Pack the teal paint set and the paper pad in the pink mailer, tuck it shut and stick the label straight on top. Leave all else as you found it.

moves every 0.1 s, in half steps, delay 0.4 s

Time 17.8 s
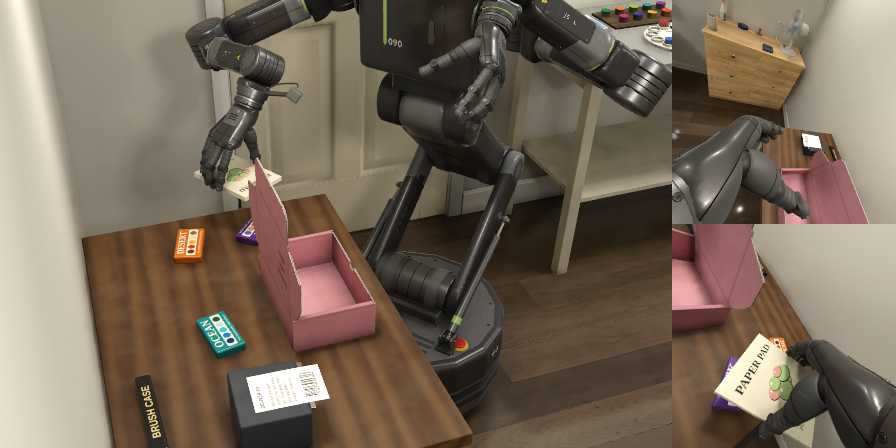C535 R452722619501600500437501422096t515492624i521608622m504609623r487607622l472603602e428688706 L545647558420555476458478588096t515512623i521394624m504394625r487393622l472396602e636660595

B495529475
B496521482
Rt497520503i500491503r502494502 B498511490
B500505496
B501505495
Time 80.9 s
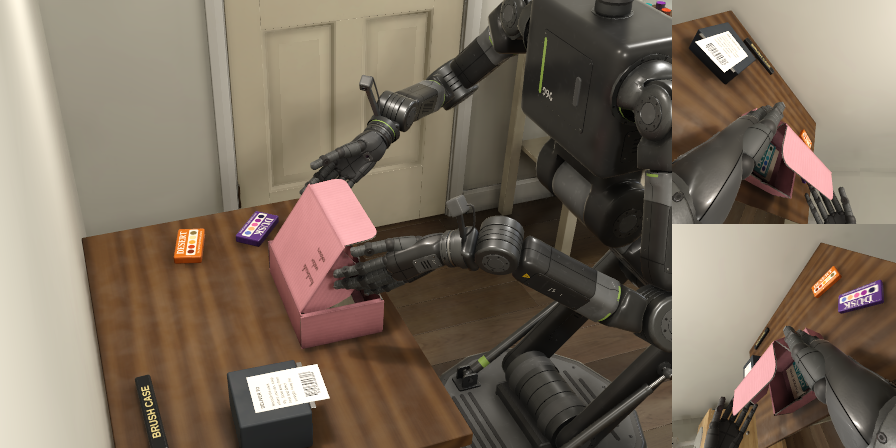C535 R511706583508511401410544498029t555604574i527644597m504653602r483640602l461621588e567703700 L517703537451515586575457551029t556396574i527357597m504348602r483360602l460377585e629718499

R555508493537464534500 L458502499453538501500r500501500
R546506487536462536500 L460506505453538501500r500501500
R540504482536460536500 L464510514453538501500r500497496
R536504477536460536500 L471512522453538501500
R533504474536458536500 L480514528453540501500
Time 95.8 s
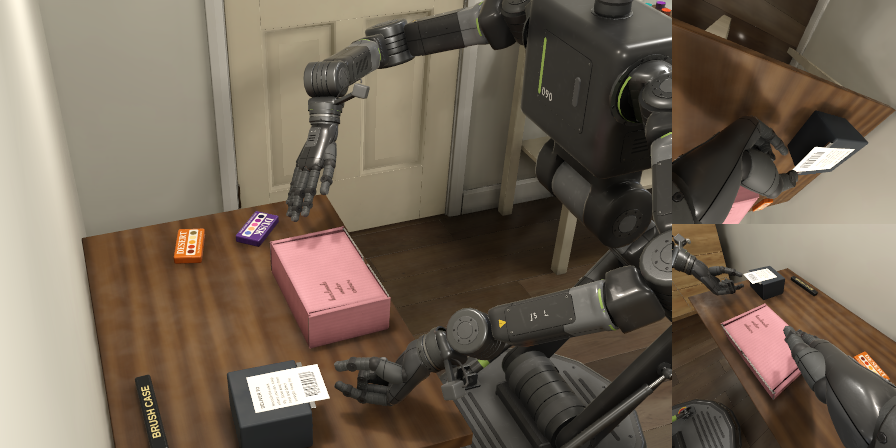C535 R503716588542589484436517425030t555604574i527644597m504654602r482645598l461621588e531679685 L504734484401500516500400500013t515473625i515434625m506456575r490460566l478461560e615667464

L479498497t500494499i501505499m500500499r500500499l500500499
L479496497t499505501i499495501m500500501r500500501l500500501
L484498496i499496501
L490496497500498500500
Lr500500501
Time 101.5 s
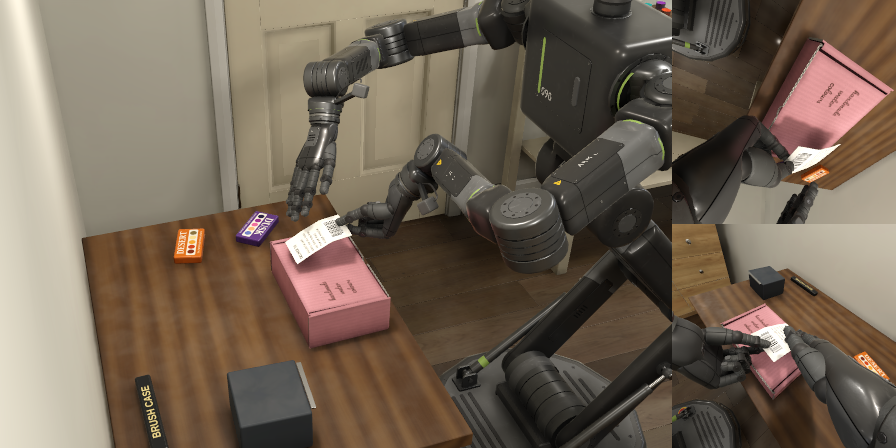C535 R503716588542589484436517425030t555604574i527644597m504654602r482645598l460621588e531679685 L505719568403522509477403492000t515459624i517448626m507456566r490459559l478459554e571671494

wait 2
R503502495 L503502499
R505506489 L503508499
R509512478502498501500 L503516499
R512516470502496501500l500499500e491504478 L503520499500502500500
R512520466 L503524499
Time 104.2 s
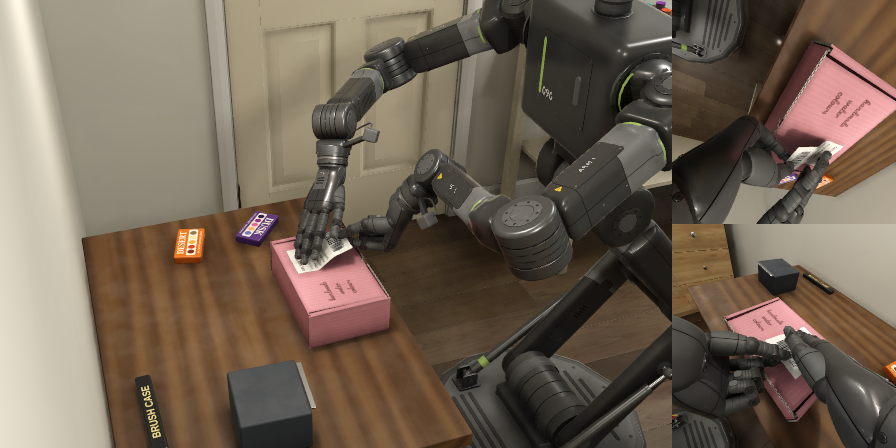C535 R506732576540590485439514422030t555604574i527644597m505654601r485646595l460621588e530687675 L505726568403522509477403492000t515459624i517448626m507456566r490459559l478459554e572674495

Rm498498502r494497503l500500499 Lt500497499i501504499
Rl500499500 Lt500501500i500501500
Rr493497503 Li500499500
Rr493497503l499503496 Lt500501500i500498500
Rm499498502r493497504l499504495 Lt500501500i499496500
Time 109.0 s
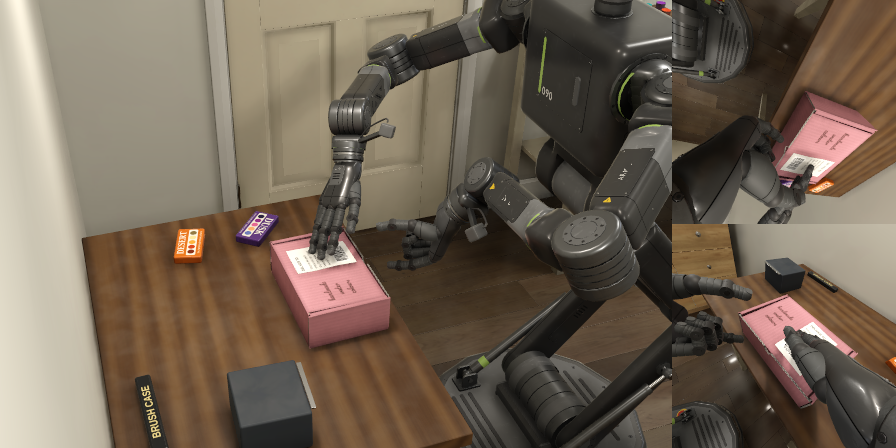C535 R514732579540590485439514422030t555604574i527644597m505654601r477647594l461620589e533687681 L526720548404522518476403493052t515499625i515408626m507456574r490460566l479461559e594666472

R538494514m500501499r503491510 L524480402500512500500
R544500515r503491510 L524480407500512500500
R543506517r503493507 L520482414500510500500
R531516513r502495504 L515486434499508502500
R519520507r502496504e502500505 L508490457
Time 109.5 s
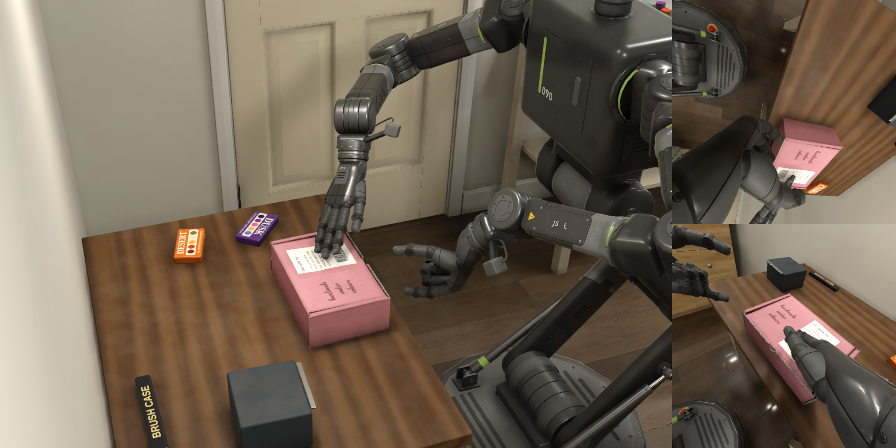C535 R518731580541590485439515422030t555604574i527644597m504655601r479644599l461620589e534687683 L532715524407522528476403496052t515499625i515408626m507456574r490460566l479461559e622653461

R509518504 L503496479500504500500e515492501
R507510504
R502496501r499493507
R495486497r498493507
R474482489
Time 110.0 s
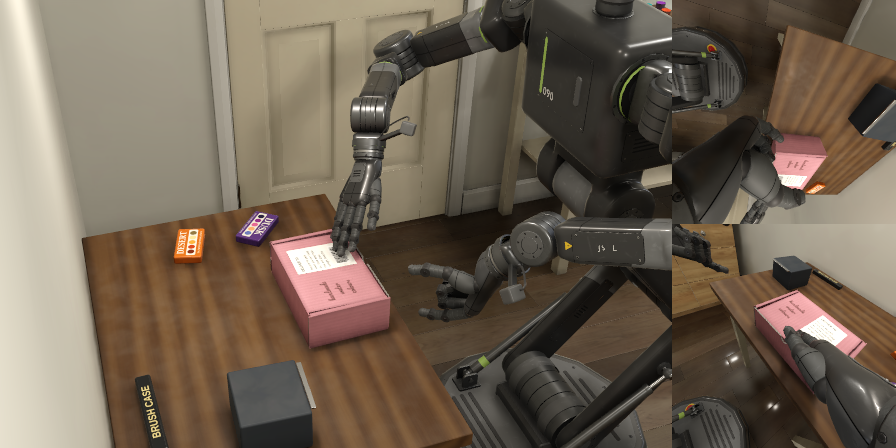C535 R524732583540590485438514423031t555604574i527644597m504655600r484645597l461620588e536687686 L536712510408521534477403497052t515499625i515408626m507456574r490460566l479461559e636649460

R447484481
R426490474r499497502
R420496472r499498502
R435504477r499504497
R458514486r499506495
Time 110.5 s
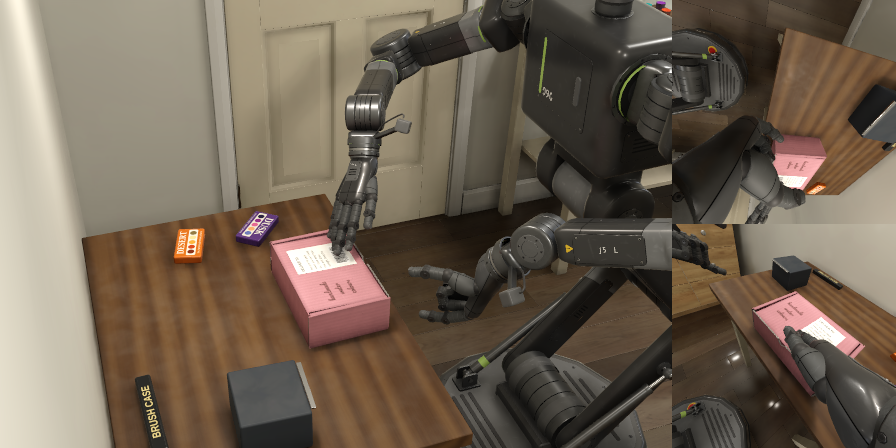C535 R521730581542590486439516422031t555604574i527644597m504655600r483639603l461621588e534686685 L536713509408521534476403497052t515499625i515408626m507456574r490460566l479461559e636648460

R480520495
R493522501r498502497
Rr496502498
R501510503r495501498
R501490503
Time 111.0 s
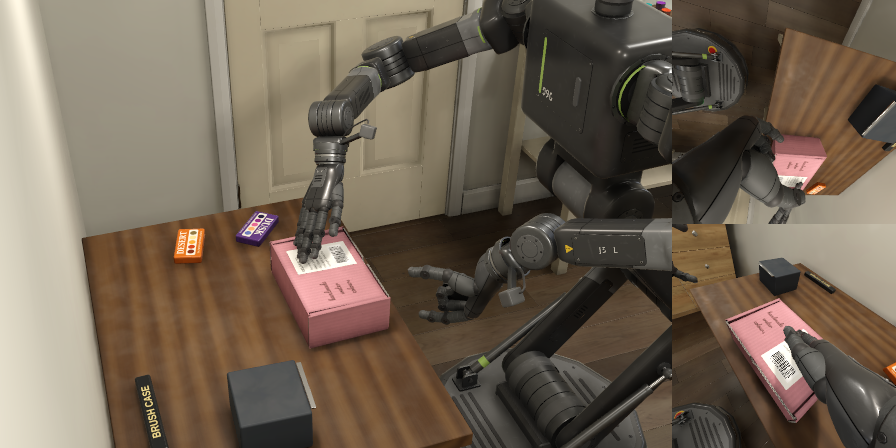C535 R505731575542590486440516422031t555604574i527644597m504655600r485644599l461621588e529686674 L536713509408521534476403497052t515499625i515408626m507456574r490460566l479461559e636648460

R504472506m500498502r494497503l499502497
R513456520m500499500r493500500
R522444537m500499500r497500499
R532442565m500499500r501500499l500502497
R541442585m500500501r503501499
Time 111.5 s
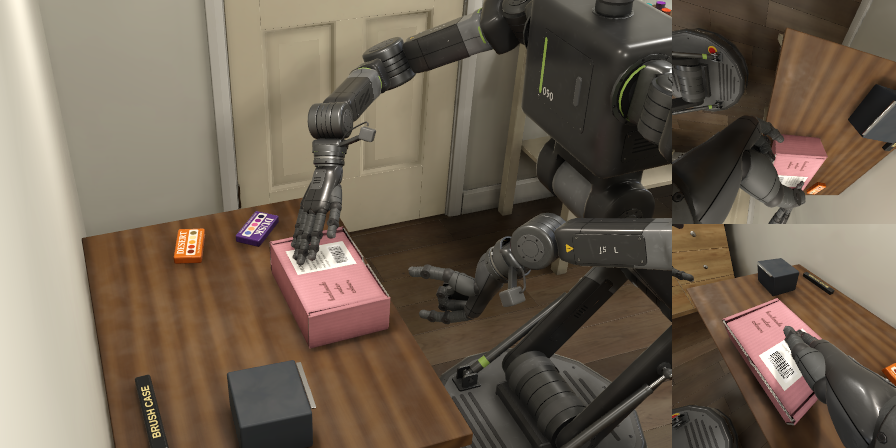C535 R505730576542590486439516422030t555604574i527644597m504655601r482644599l461621588e529686674 L536713509408521534476403497052t515499625i515408626m507456574r490460566l479461559e636648460

R544446596
R546446596
R546446596
R544446596r500500499
R539452584
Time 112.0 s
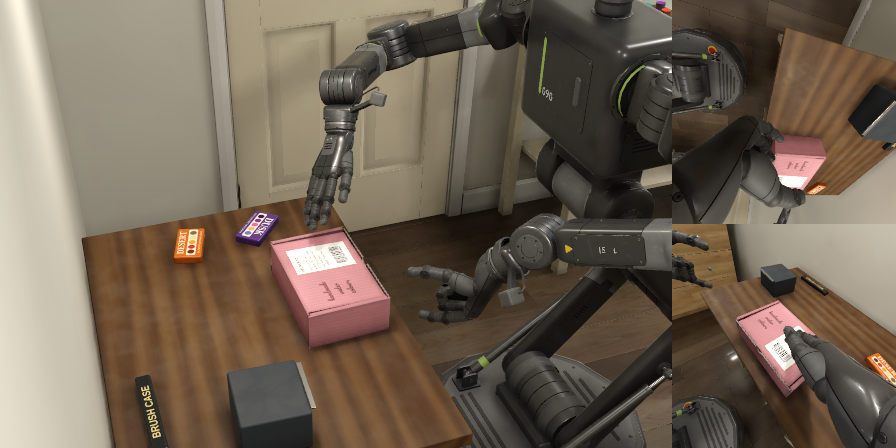C535 R513716591542590486439517422030t555604574i527644597m504654601r482645598l461621588e534678690 L536713509408521534476403497052t515499625i515408626m507456574r490460566l479461559e636648460

R532462567
R519478538
R508490515 L500498500
Rr500500501
hold
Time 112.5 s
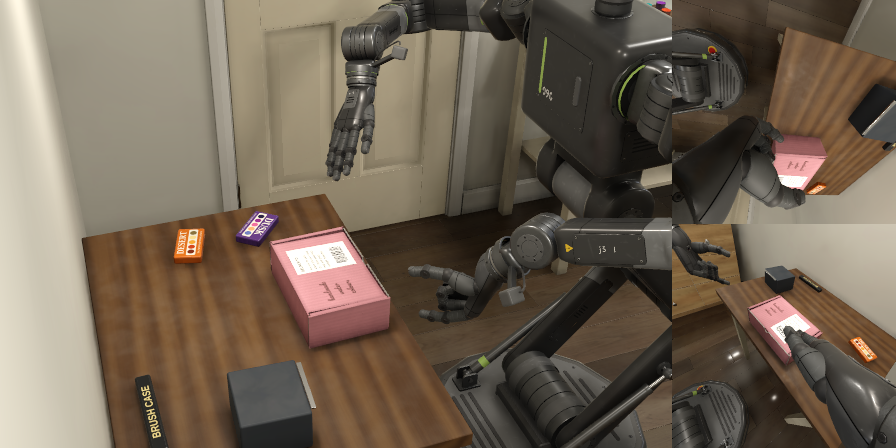C535 R522705611542590486439517422030t555604574i527644597m504654602r482645597l461621588e544668707 L536712509408521534476403497052t515499625i515408626m507456574r490460566l479461559e636648460

hold
hold
Rr500500499
hold
Rr500500499
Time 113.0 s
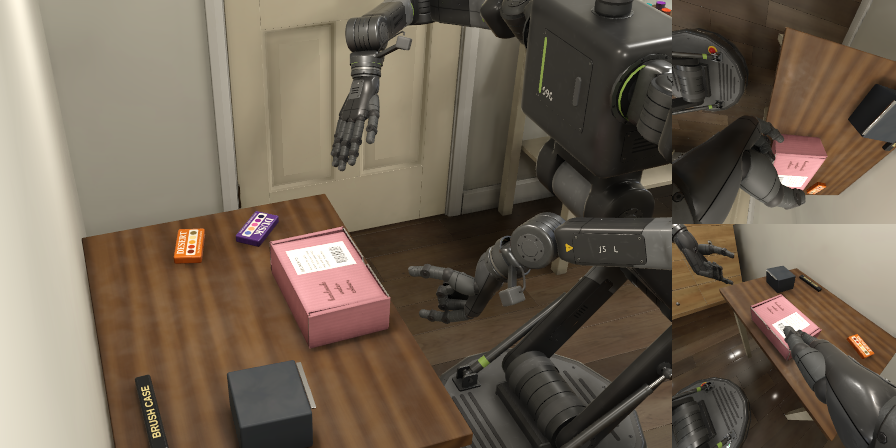C535 R523703614543589487440517422030t555604574i527644597m504654602r482645598l461621588e548664712 L536712509408521534476403497052t515499625i515408626m507456574r490460566l479461559e636648460

hold
hold
hold
hold
hold
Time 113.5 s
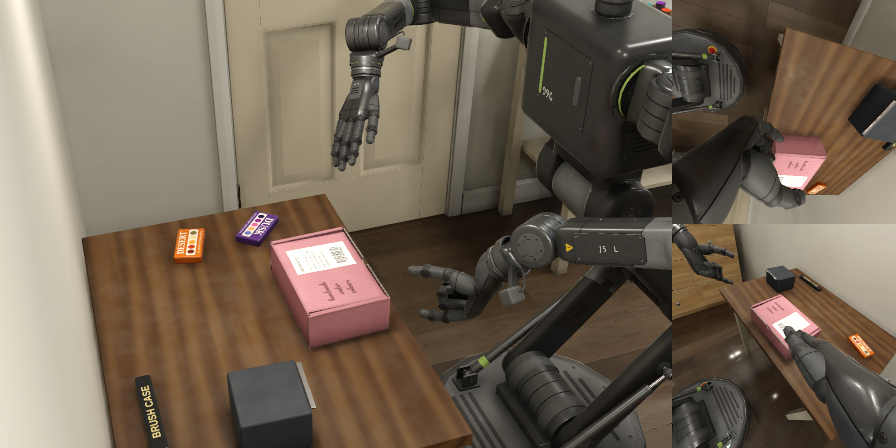C535 R523704614543589487440517422030t555604574i527644597m504654602r482645597l461621588e548664712 L536712509408521534476403497052t515499625i515408626m507456574r490460566l479461559e636648460

hold
hold
hold
Rl500499500
hold
Rl499502497
Rl499504495
done
